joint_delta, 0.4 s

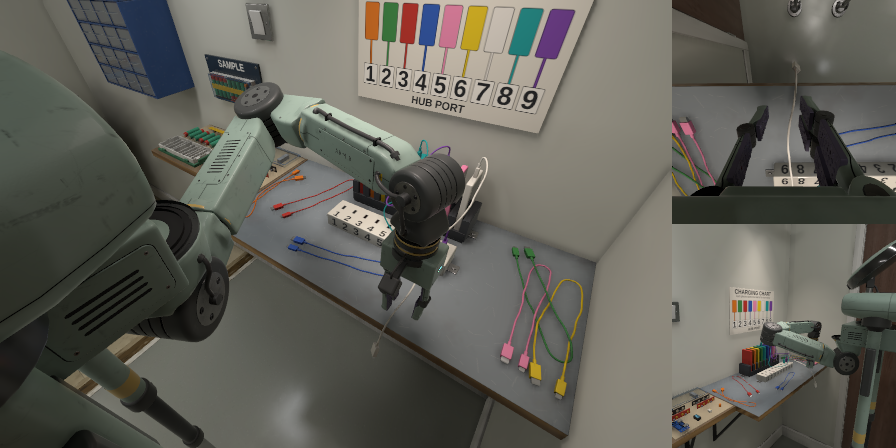R joints -28 105 77 132 -110 -90 -106, 482 -221 65, 0 0 -100, 0 100 0, 40. Torso joints 584. Base. Camera 168 -330 534, 58 47 -66, 60 -80 -4

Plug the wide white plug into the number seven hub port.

R502496505505508503506500 B500500500
